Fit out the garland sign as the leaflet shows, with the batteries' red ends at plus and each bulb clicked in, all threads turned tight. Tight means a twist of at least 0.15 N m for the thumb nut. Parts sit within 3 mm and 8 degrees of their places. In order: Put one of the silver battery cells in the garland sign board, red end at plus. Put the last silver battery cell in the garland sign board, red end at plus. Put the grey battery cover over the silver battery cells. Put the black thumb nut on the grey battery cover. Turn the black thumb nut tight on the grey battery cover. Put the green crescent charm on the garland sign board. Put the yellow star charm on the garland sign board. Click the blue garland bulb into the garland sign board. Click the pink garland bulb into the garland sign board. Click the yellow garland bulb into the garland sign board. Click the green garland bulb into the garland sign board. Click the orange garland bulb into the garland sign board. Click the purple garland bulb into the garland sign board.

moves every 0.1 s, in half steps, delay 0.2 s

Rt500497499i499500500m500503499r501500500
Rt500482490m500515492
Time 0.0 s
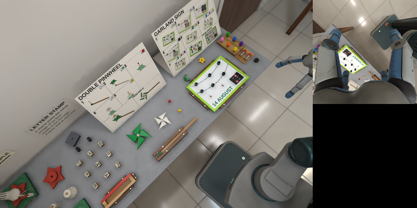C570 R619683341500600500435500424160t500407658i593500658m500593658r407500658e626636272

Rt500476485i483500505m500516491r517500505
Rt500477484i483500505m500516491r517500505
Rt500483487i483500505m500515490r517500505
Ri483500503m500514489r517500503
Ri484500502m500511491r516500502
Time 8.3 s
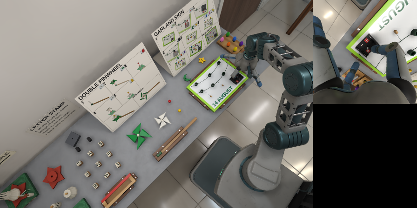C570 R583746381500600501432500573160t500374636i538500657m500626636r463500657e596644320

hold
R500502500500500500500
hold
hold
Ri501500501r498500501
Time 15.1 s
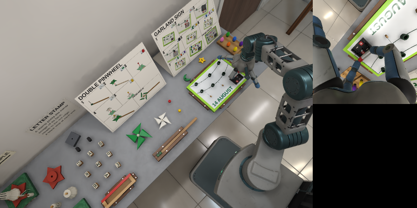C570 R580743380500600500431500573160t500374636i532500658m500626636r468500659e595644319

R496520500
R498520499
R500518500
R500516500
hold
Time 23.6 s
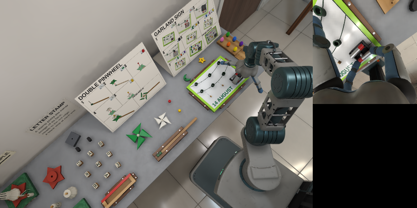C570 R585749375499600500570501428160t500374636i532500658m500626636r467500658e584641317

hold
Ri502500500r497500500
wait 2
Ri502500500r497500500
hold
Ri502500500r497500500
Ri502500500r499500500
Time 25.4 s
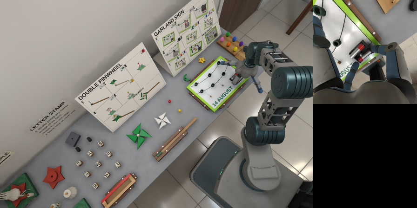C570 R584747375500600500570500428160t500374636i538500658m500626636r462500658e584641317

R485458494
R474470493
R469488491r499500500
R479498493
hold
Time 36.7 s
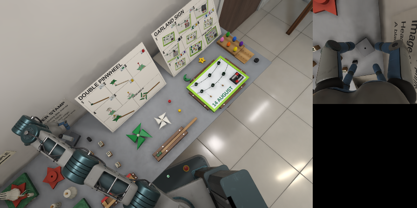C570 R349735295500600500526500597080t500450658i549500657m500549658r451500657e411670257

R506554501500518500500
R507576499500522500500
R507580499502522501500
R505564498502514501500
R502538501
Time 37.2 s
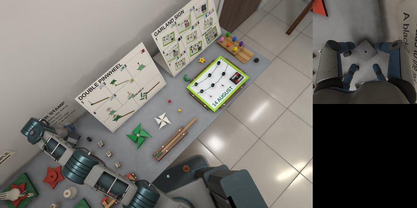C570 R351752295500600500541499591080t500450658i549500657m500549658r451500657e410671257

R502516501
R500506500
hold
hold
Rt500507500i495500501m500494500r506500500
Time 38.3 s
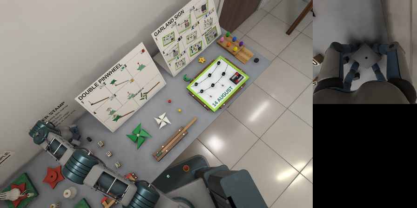C570 R351755295500600501542499591065t500459658i543500658m500543658r460500657e410671257

R500488500t500510497r510500497
R500474500500498500500r505500498
R500454500500492500500m500484495r504500499
R504434500500486500500
R520414501500476500500
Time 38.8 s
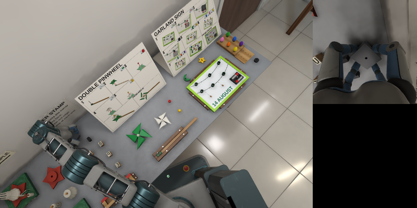C570 R351750295500600501539499592063t500460657i540500657m500542657r468500655e411670257

R541404503500468500500e545446501
R574424505498462499500
R602454508498456499500
R616478506498454499500
R621492507498452499500
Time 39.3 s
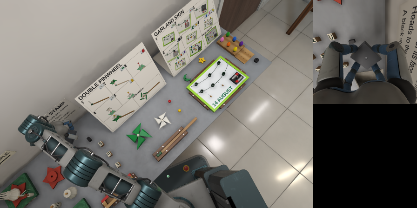C570 R366730296499600501509499600063t500460657i540500657m500542657r468500655e425654256

R624500508499452497500
R624502508499454497500
R622500507499456497500
R622500509499458497500
R618506507499464497500
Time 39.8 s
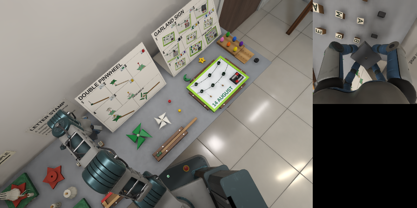C570 R395729298499600501470499595063t500460657i540500657m500542657r468500655e450641253

R607510506498470499500
R579518505498480499500
R550522504499490497500e529498504
R522516500
hold
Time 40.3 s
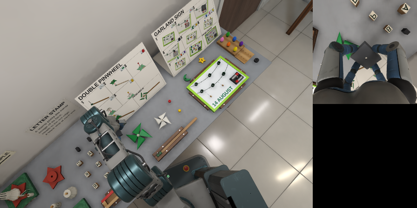C570 R422732300499600500445499583063t500460657i540500657m500542657r468500655e465638250

R500500500
hold
hold
hold
B499500501
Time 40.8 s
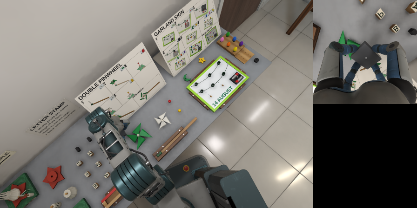C570 R423733301500600500445500583063t500460657i540500657m500542657r468500655e466638251

B494500502
B487500504
B480500506
B474500508
B468500510
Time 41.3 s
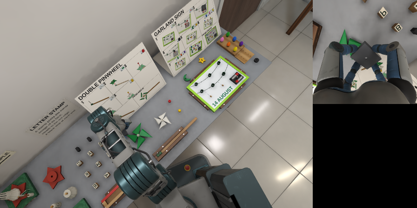C570 R427733302500600500444500583063t500460657i540500657m500542657r468500655e470638252

B462500512
B456499514
B451499516
B446499516
B442499516
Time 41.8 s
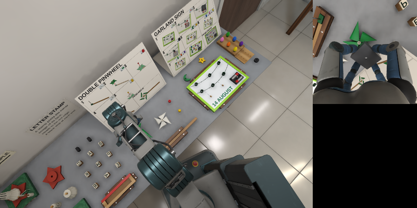C570 R445733307500600500439500579063t500460657i540500657m500542657r468500655e489638259

B438499518
B435499519
B433499521
B431499521
B430498522
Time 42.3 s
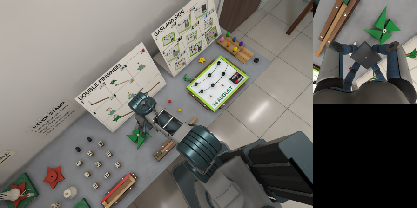C570 R468733316500600500434500575063t500460657i540500657m500542657r468500655e517638272

B429498522
B429499520
R500500500 B430499519
Ri487501496r504501498 B432499521
B434498521
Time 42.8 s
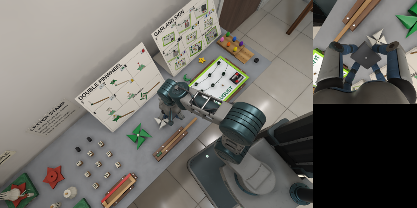C570 R495733329500600500428500570063t500460657i540500657m500542657r468500655e548638290

Ri487501496r504501498 B437499520
Ri487501496m501483495r504501499 B440499517
R500500500i487501496r504501499 B444499516
Ri487501496r504501499 B448499516
Ri487501496m501484495r504501499 B453499514
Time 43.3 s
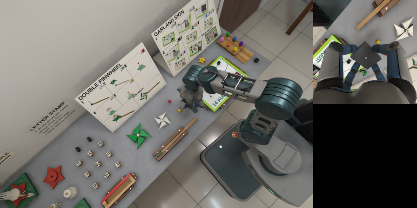C570 R520733343500600500423500563063t500460657i540500657m500542657r467500655e573638306

Ri487501496m501484495r504501499 B459499512
Ri487501496m501483495r504501499 B465499510
Ri487501497m501483495r504501499 B470499508
Ri487501497m501483495r504501499 B476500506
Ri487501497m501483495r504501499 B483500504
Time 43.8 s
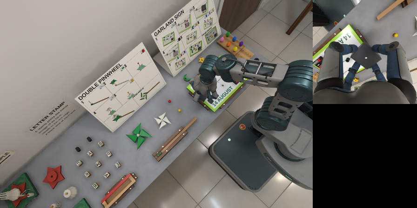C570 R532733351500600500420500560063t500460657i540500657m500542657r467500655e589638318

Ri487501496m501483495r504501499 B490500503
Ri487501496m501483495r504501499
Ri487501496m501483495r504501499
Ri487501496m501483495r504501499
Ri487501496m501483495r504501499
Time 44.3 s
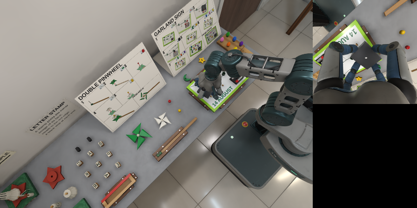C570 R535733353500600500420500560063t500460657i540500657m500542657r467500655e592638321

Ri487501496m501483495r504501499
Ri487501497m501483495r504501499
Ri487501497m501483495r504501499
Ri487501497m501483495r504501499
Ri487501496m501483495r504501499
Ri487502496m501483495r504501499
Ri487502496m501483495r504501499
R512500506500510500500i487502496m501483495r504501498
R534500518500526500500i487502496m501483495r504501498
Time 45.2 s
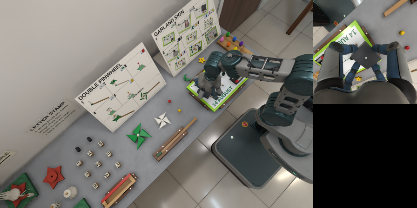C570 R535733353500600500420500560063t500460657i540500657m500542657r468500655e592638321

R560500531500552500500i487502496m501483495r504501499
R582500543500580500500i487502496m501483495r504501499
R590502544500598500500i487502496m501483495r504501499
R590504544500606500500i487502496m501483495r504501499
R586506543500608500500i487502496m501483495r504501499
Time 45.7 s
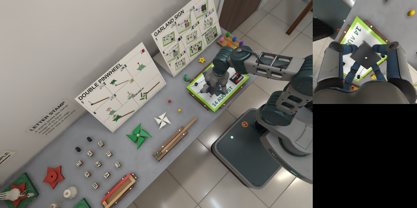C570 R549733361500600500456500590063t500460657i540500657m500542657r468500655e601637319

R587510545500608500500i487502496m501483495r504501499
R589516546499604497500i487502496m501483495r504501499e516500508
R589524546499596497500i487502496m501483495r504502499
R573532538501572498500i487502496m501483495r504502499
R545536521500540500500i487502496m501483495r504502499
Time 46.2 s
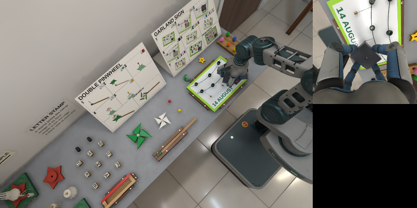C570 R573736373500600500551500586063t500460657i540500657m500542657r467500655e606637320

R520526508502516501500i487502497m501483495r504502499
R507510504i487502497m501483495r504502499
R500500500501500498500i487502496m501483494r504502498
Ri487502496m501483495r504502499
R500500500i487502496m501483495r504502499
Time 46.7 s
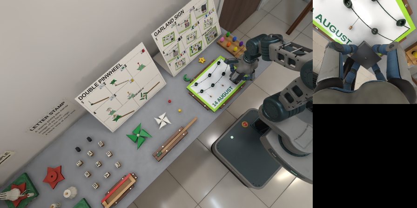C570 R582743378500600500573500568063t500460657i540500657m500542657r468500655e606637323

R503504499497500501500i487502496m501484495r504502499
R504508500491500500500i487502496m501484495r504502499
R503512504488500498500i487502496m501484495r504502499
R500514504487500500500i487502496m501483495r504502499
R499512502491500500500i487502496m501483495r504502499
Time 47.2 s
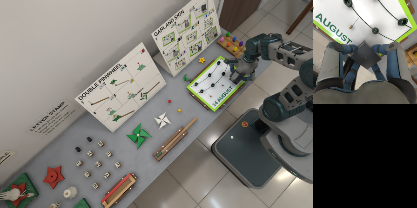C570 R583744378501600496573502568063t500460657i540500657m500542657r468500655e605637327

R502512501496500500500i487502496m501484495r504502498
R499508497i487502496m501484495r504502498
R499504493i487502496m501484495r504502499
R500502491506500501500i487502496m501483495r504502499
R500504491515500501500i487502496m501483495r504502499
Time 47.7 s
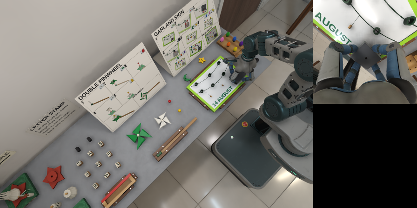C570 R582747378501599490573506568063t500460657i540500657m500542657r468500655e604638331

R500508496518500500500i487502496m501484495r504502499
R501510498512500499500i487502496m501484495r504502499
R500514500504500500500i487502496m501484495r504502499
R499514502502500501500i487502496m501483495r504502499
R500510500i487502496m501483495r504502499
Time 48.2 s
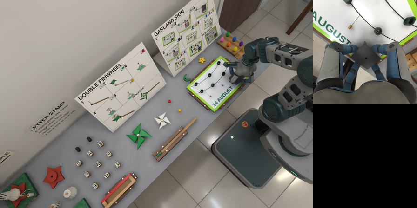C570 R582749377500600500573499568063t500460657i540500657m500542657r467500655e604637326

Ri487502496m501484495r504502499
R500502500i487502496m501484495r504502499
Ri487502496m501483495r504502499
Ri487502496m501483495r504502499
Ri487502496m501484495r504502499
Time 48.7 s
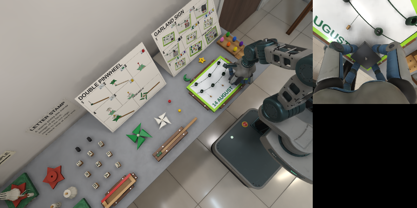C570 R582751377500600501573499568063t500460657i540500657m500542657r467500655e603637327

Ri487502496m501484495r504502499
R501500503i487502496m501484495r504502499
Ri487502496m501483495r504502499
Ri487502496m501483495r504502499
Ri487502496m501483495r504502499
Ri487502496m501484495r504502499
Rt500506498i491502497m501488496r503501499
Rt500502499i497500499m500497499r501500499
Rt500499500i501500500m500501500r499500500
Rt500497500i503500500m500503500r496500500
Rt500495500i505500500m500505500r493500501
Rt500490500i510500500m500510500r485500502
Rt500493500i507500500m500506500
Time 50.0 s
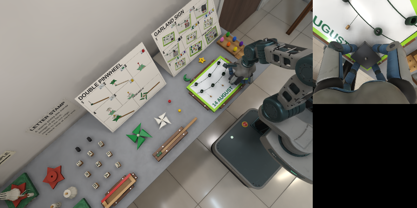C570 R582751377500600501573499568068t500457657i543500657m500544657r465500655e603637327

Rr490500501
hold
hold
R500496500500498500500t500501500i499500500m500499500r500500501
R502480501500492500500t500511500i488500500m500489500r511500500
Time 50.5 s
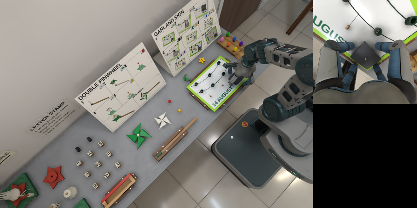C570 R582751377500600501573499568082t500449657i550500657m500551657r451500657e603637327

R508462506500478500500r511500500
R525460522500450500500t500512500i488500500m500489500r512500500
R541468537500422500500t500511500i489500500m500489500r512500500
R547480545498406499500t500511500i489500500m500489500r511500500e542500528
R548488543499400497500t500501500i497500500m500496500r501500500e540500536
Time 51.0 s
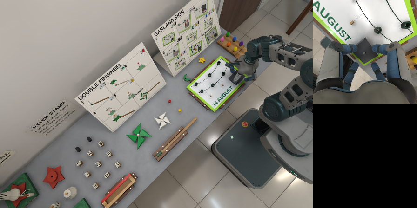C570 R587743382500600501544499590054t500464657i536500657m500538657r464500657e609637326

R546496542499398497500t500503499i494500498m500495498r506500498
R544498541500398500500t500504500i497500500m500496500r504500500
R544500541500400500500t500504501m500497501
R544500541500400500500t500502501m500498501
R545504539500398500500t500502499i497500499m500497499r503500499
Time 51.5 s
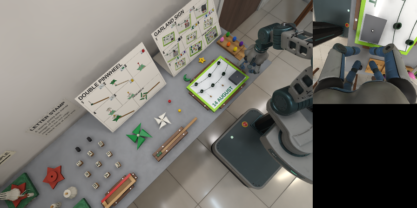C570 R598741392500600501461499592039t500471657i528500657m500529657r472500657e618637335

R546506542500400500500t500501499i499500500m500499500r500500501
R549512544500404500500
R548522543500412500500t500499501r499500501
R535528532501440498500
R519530519501470498500
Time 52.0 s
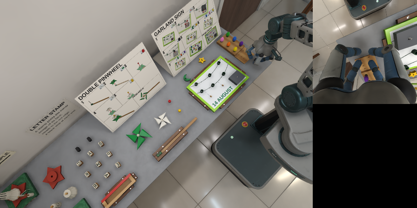C570 R611744404500600500403500525036t500473657i527500657m500528657r473500658e626639347

R507520508502488501500
hold
hold
R498498499501500498500
hold
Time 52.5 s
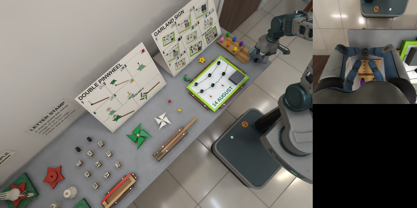C570 R615749407499600500400499503037t500472658i527500657m500528657r473500658e628640351

R500500500
R500504500
R501518498
R499532497
R499534497
